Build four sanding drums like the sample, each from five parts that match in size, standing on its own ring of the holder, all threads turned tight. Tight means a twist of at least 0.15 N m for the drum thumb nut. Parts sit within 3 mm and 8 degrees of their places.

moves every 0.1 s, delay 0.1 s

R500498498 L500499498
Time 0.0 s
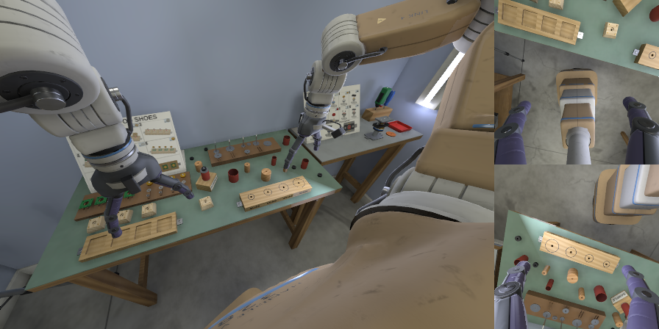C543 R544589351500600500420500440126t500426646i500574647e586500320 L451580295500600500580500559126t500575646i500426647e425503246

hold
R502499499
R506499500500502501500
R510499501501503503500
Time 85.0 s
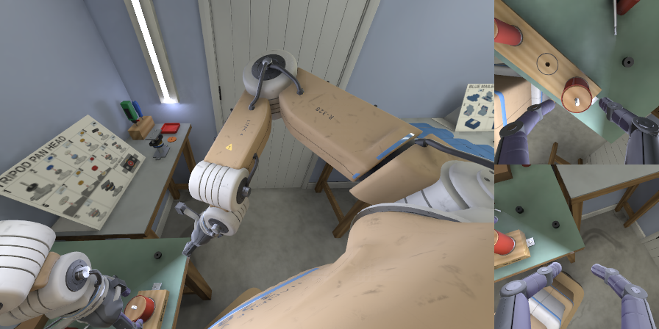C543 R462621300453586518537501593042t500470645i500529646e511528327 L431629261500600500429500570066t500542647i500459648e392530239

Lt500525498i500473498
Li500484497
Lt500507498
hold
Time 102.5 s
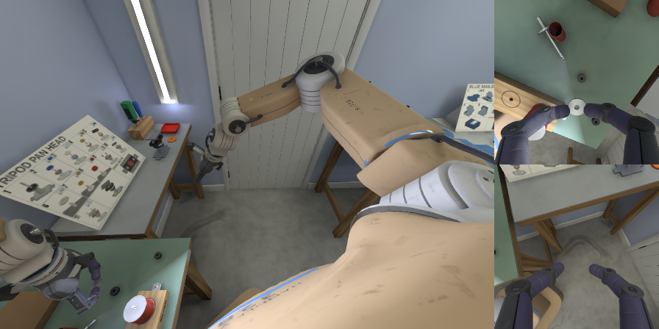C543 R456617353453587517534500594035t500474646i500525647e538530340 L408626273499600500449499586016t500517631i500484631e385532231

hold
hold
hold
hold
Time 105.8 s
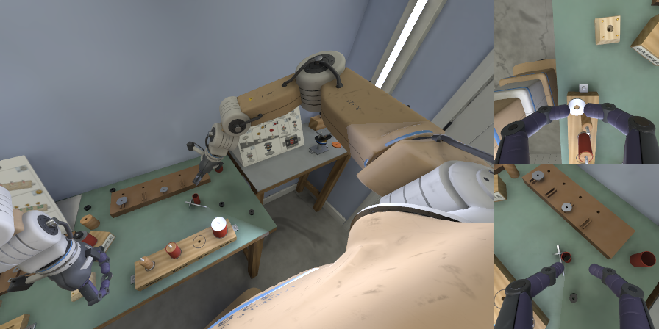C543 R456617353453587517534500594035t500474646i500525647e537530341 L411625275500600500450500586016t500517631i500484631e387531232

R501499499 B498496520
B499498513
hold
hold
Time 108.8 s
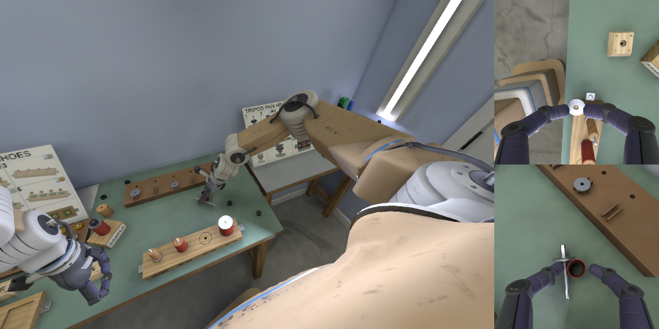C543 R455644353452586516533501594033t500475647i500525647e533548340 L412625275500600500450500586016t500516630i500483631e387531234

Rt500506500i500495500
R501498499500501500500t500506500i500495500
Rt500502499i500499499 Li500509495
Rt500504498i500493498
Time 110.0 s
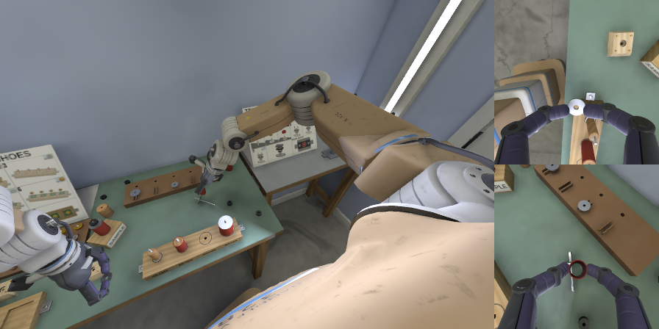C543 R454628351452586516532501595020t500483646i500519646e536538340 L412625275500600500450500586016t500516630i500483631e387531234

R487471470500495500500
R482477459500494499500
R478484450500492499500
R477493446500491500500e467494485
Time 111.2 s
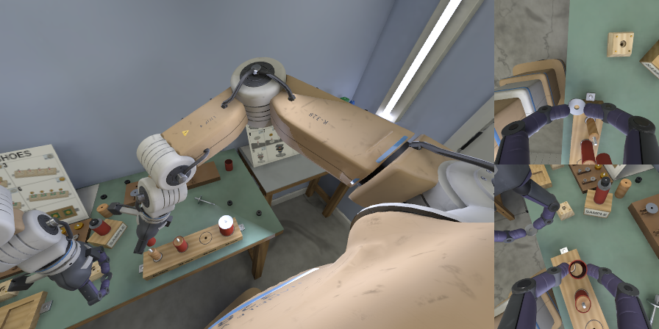C543 R429616296450587500500500600019t500483646i500519646e505530323 L412625275500600500450500586016t500517630i500484631e387531234

hold
hold
hold
hold
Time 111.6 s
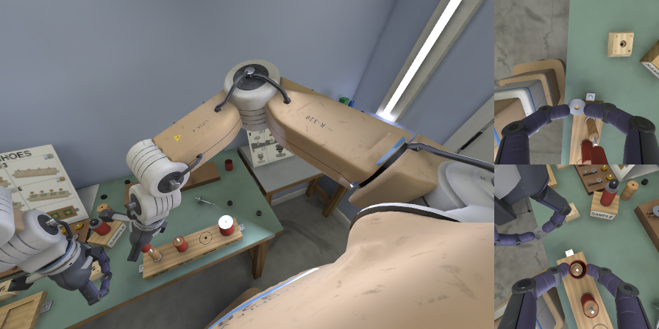C543 R428616293450587499499500600019t500483646i500519646e503530321 L412625275500600500450500586016t500517630i500484631e387531234

hold
R502499500
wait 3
R503507500501500501500
R504514500502500502500
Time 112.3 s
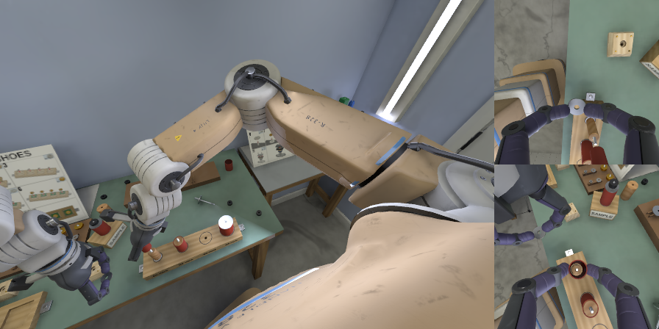C543 R428616293450586500499500600019t500483646i500519646e503530321 L412625275500600500450500586016t500517630i500484631e387531234

R503514499501503502500
R502511499501506501500
R502509499501509500500
R501509499500511500500
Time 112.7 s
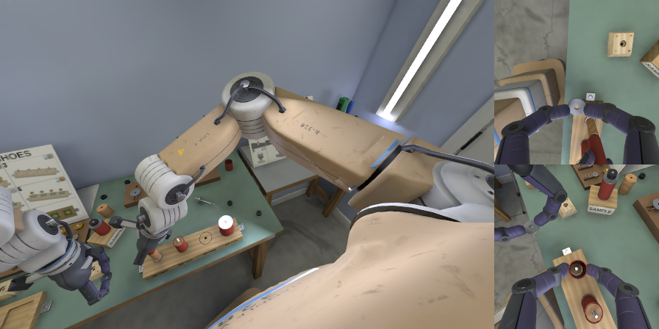C543 R429623293449586504505498600019t500483646i500519646e502534320 L412625275500600500450500586016t500517630i500484631e387531234

R501514498500511500500
R502521499500510500500t500507498i500486495
R501521499500509500500
R501518499500507500500
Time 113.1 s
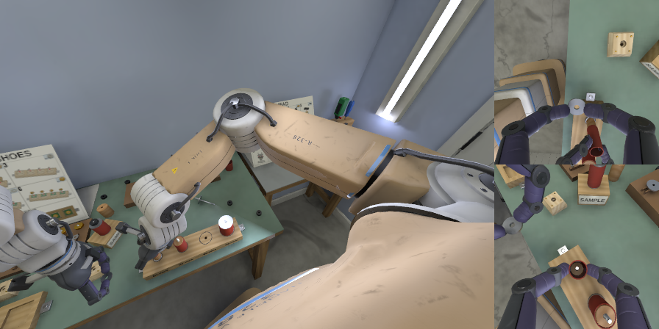C543 R429630293450586512521499598020t500483646i500519646e499540317 L412625275500600500450500586016t500517630i500484631e387531234

R502513499501504500500
R502507499
hold
R502500500
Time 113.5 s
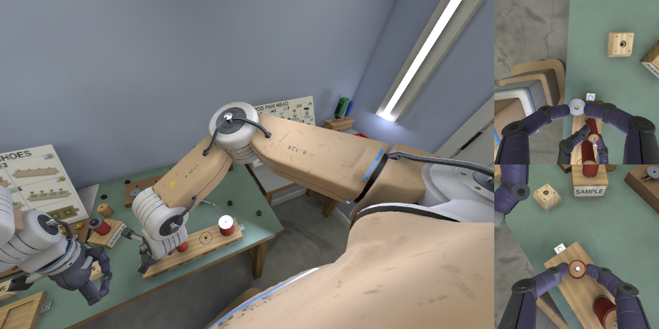C543 R429636293451586515526498597020t500482646i500518646e497545314 L412625275500600500450500586016t500517630i500484631e387531234

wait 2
Rt500507498i500490497
Rt500502499i500497499
R501498500t500499500i500501500
R501496500t500497500i500503500
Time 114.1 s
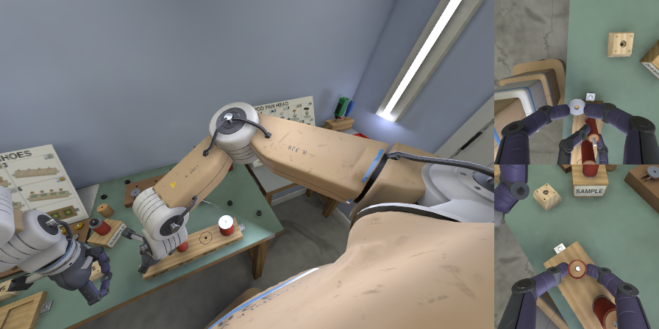C543 R429636293451586515526498597021t500482646i500519646e497545314 L412625275500600500450500586016t500517630i500484631e387531234

R502488500t500495500i500505500
R502478500499502500500t500492500i500507500
R503470504495507499500t500494500i500504500
R504467509492513497500t500497500
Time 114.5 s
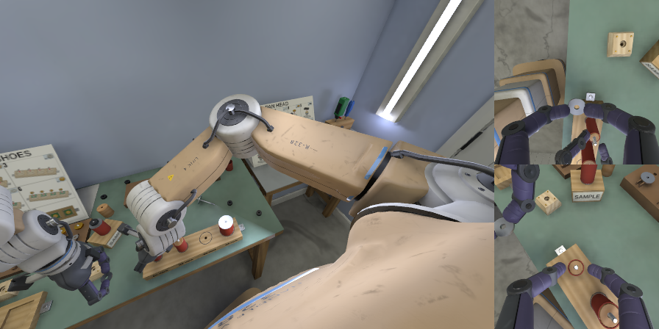C543 R429629294452586515528500596033t500475646i500524646e497542315 L412625275500600500450500586016t500517630i500484631e387531234

R506478515488520495500
R507490519485526494500
R508497521485529493500
R509498521486530493500
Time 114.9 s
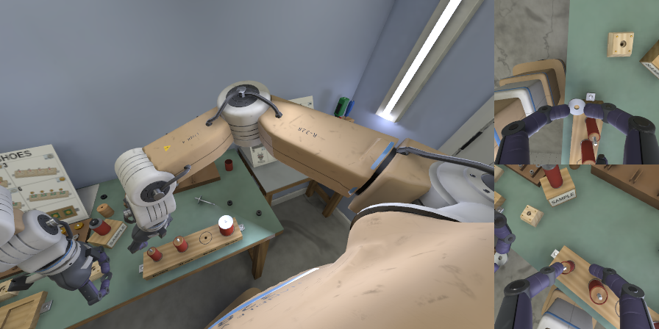C543 R431622300461591512553512584035t500473646i500525646e500537318 L412625275500600500450500586016t500517630i500484631e387531234

R509498521487531493500
R509499520489530492500 L502498500
R509499520490531492500 L508499506
R509500520491531494500e496500494 L515501514
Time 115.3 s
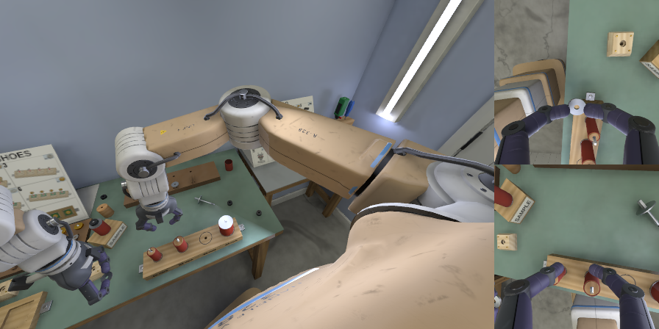C543 R435622310478597507589517542035t500473646i500525646e500539319 L412625276500600500450500586016t500517630i500484631e387531234

R511501521492532496500e497497496 L523502523
R512501522494533497500e499497498 L529503529e528507527
R512502521495533498500e501502502 L530504530
R512502520495533500500e506503507 L529503527
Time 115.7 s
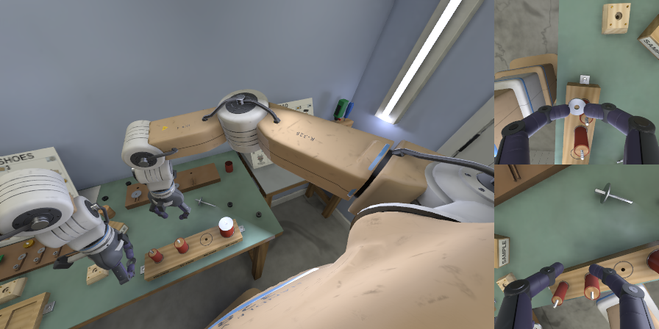C543 R439625319487599504599513493035t500473646i500525646e499539318 L422628286500600500450500586016t500517630i500484631e396534243

R513502520496533502500e511503512 L522500522
R513504519496533504500e515507516 L515500514
R514506518496532506500 L508501506
R514506518495532507500 Lt500495498i500510494
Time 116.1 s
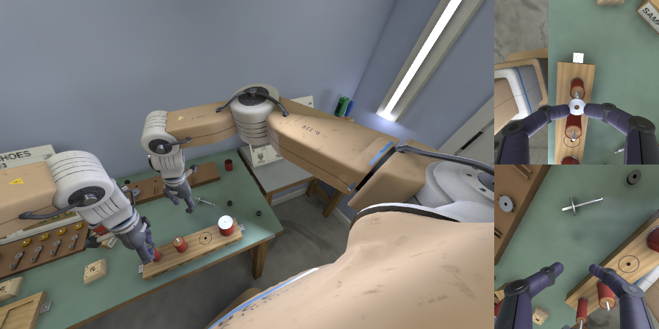C543 R444625328485599504582515445035t500473646i500525646e505539323 L430628295500600500450500586016t500517630i500484631e407535251

R514506518495532509500
R515507517495532511500
R515508517494530512500
R515508517492530513500
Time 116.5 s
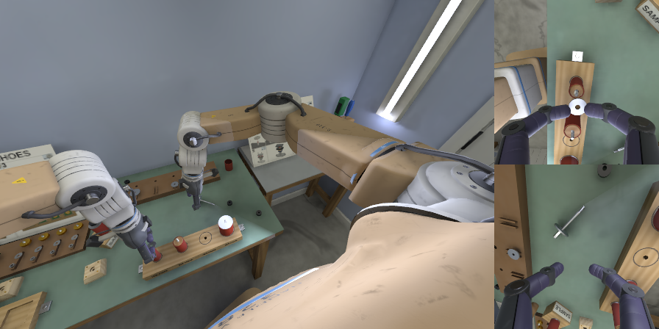C543 R450629336473596507545519412035t500473646i500525646e518546333 L430628295500600500450500586016t500518631i500485630e408536251

R515508517491530513500
R515508517490528513500 Lt500494496i500508496
R513510515490526512500
R511512512491522511500
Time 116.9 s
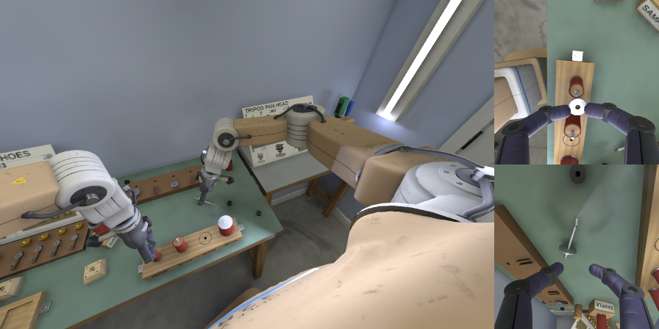C543 R455632344460591509504511401035t500473646i500525646e535555339 L430628295500600500450500586016t500518631i500485630e408536251

R507515507494514508500
R504515503497507504500
R501509500
R500503499
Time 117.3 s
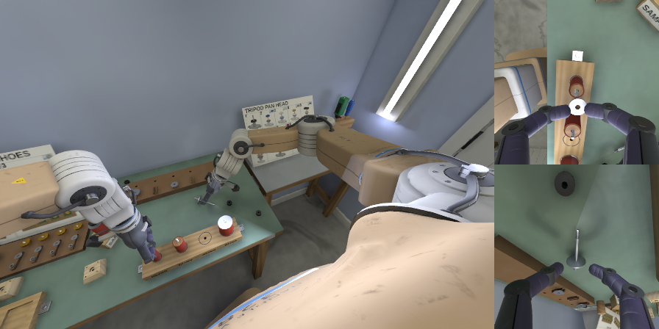C543 R458639348452587510480500402035t500473646i500525646e544562339 L430628295500600500450500586016t500518631i500485630e407536251

hold
hold
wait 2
R499498498 L499498497
R498498497
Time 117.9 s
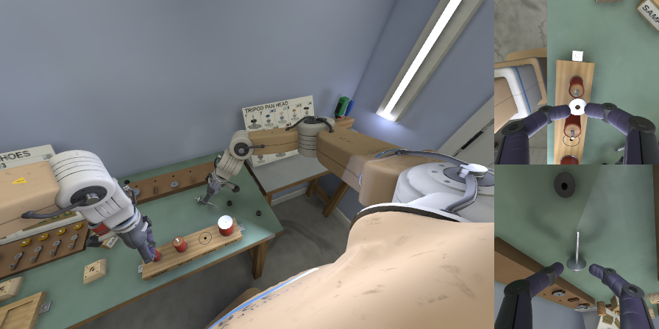C543 R458640348452587510480500402035t500473646i500525646e545563339 L430628295500600500450500586016t500518631i500485630e408536251

L499499497
Lt500493496i500507497
hold
hold
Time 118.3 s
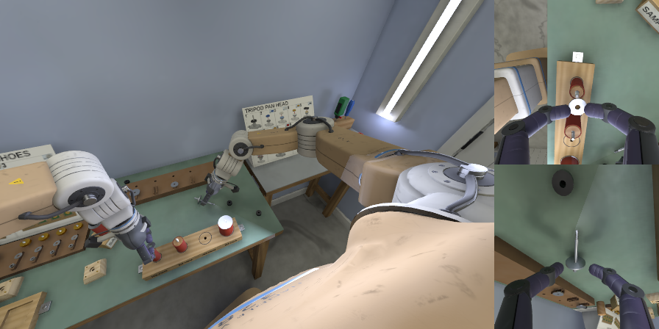C543 R458640348452587510480500402035t500473646i500525646e544563339 L430628294500600500450500586016t500518631i500485630e407536251

R499506500t500505500i500496500 L497499495500499501500
R497515500500501501500 L493500493
R497520499t500505500i500496500 L493500494501500501500
R499520499t500504500i500496500 L495500496501500502500
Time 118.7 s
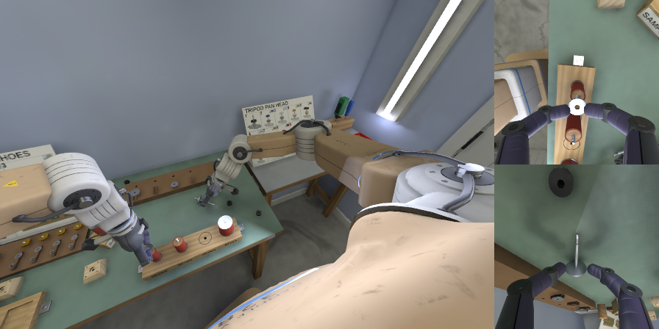C543 R457645348451587510479500402028t500478646i500522646e543565338 L428628293499600500449499586016t500517631i500484631e406536250

R500515499t500502499 L499501498500500501500
R501509499t500506498i500493498 L502503499
R501504498t500502500i500498500 L503504499
Rt500504499i500495498 L502504499
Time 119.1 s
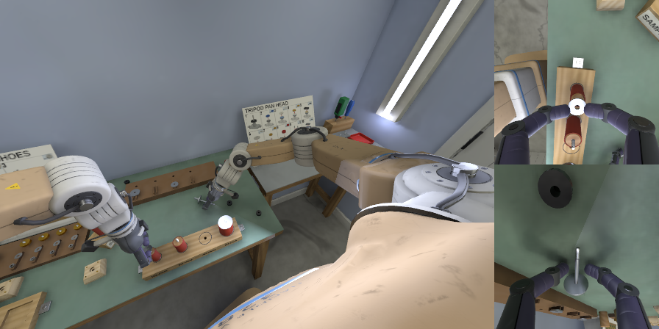C543 R457651348451587510479500402021t500481645i500519646e542569337 L428629293498600500449498586016t500517631i500484631e406536250

R500499498t500499500i500500501 L500503499
Rt500499501i500501501 L499502498
Rt500498501 L499502498
Rt500498502i500502501
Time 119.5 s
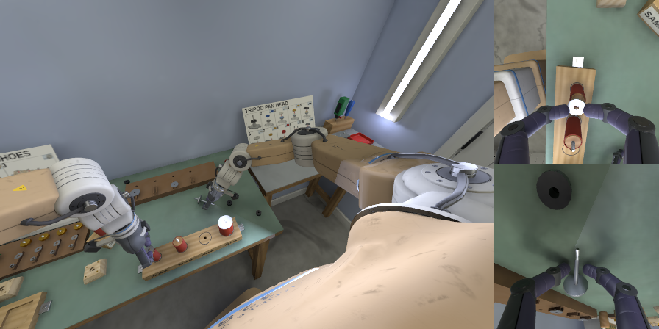C543 R457651348451587511479500402016t500483645i500516646e542569337 L428631293497600501449498586016t500517630i500484631e406537250

Rt500497501i500502501
Ri500503501
Rt500503501i500496501
Ri500496500
Rt500504500i500495500
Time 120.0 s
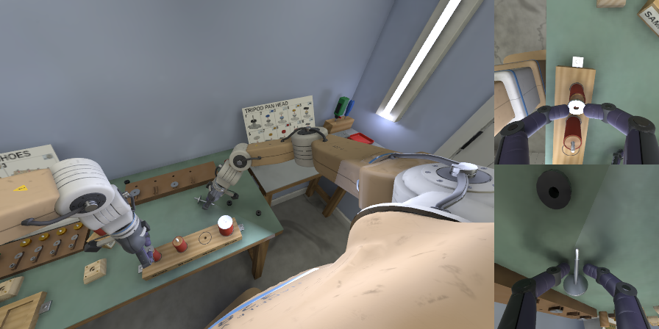C543 R457651348451587511479500402017t500483646i500516647e542569337 L428631293497600501449498586016t500517630i500483631e406538251

Rt500506500i500494500
Rt500506500i500495500
Ri500495500
Rt500506500i500494500
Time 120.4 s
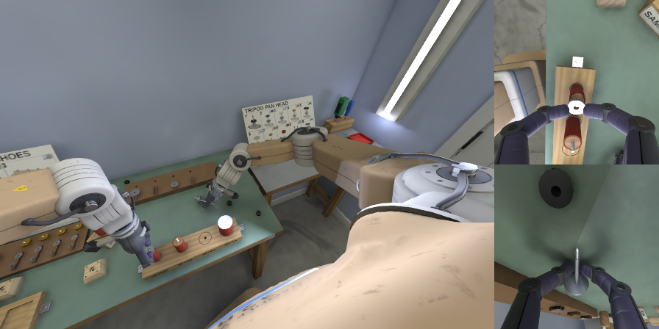C543 R457651349451586511479500402006t500488647i500510647e542569337 L428631293497600501449498586017t500517630i500483631e406538250

Rt500507499i500497499
Rt500504498i500496498
Rt500507496i500490495
Rt500509495i500485493
